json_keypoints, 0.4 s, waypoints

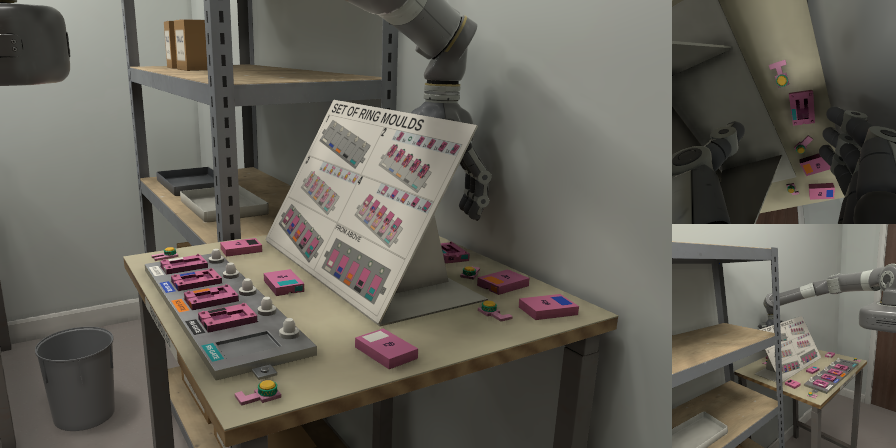R 736 26 102, -4 0 -100, 92 -39 -3, 107, tips 0 -66 176, 30 65 178, 0 64 178, -30 64 178. Base. Camera 95 -827 376, 45 85 -28, 89 -46 0
{"arm": {"points": [740.0, 26.8, 222.3, 677.2, 51.4, 104.4, 794.4, 1.5, 100.4], "thumb": [0.0, -66.3, 176.2], "index": [30.3, 64.5, 178.3], "middle": [0.0, 64.5, 177.9], "ring": [-30.3, 64.4, 178.2]}, "base": [0.0, 0.0, 0.000]}

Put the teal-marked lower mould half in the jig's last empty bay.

{"arm": {"points": [741.8, 27.3, 148.0, 679.9, 40.1, 27.6, 805.0, 13.6, 28.4], "thumb": [0.0, -66.6, 176.2], "index": [30.3, 64.9, 178.3], "middle": [0.0, 64.7, 178.5], "ring": [-30.3, 64.7, 178.2]}, "base": [-0.2, 0.0, 0.000]}
